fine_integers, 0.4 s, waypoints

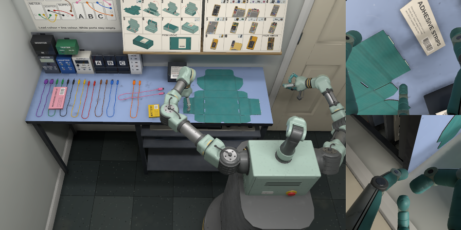R 689 -215 858, 45 62 -64, 38 51 77, 10, tips 0 0 147, 16 10 109, -17 10 108. L 565 416 859, 0 11 -99, 1 99 11, 138, tips 0 82 147, 64 -38 146, -64 -37 147. Base. Camera -622 443 2421, 57 1 -82, 1 -100 -1
68889,-21523,85807,8270,24961,11769,956,0,32,14669,1618,968,10862,-1656,967,10831,56475,41602,85864,180,31330,1766,13754,0,8201,14652,6442,-3767,14629,-6380,-3683,14674,0,0,0

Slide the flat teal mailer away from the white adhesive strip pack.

74480,-20085,83607,8307,24936,11645,951,0,128,14639,1626,975,10854,-1688,983,10860,57494,38809,85064,295,31232,3263,13367,0,7532,14642,6423,-3720,14631,-6399,-3745,14680,4,19,1
